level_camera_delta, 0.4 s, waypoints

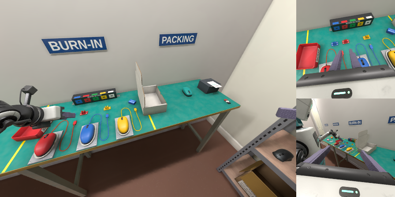R 311 164 110, -90 18 39, 43 26 86, 128. L -403 384 336, -8 76 65, 98 -7 20, 30. Camera 1279, 0 63 78, 100 0 0

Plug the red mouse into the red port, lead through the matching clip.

R500500500500500500500 L479541504494488507500
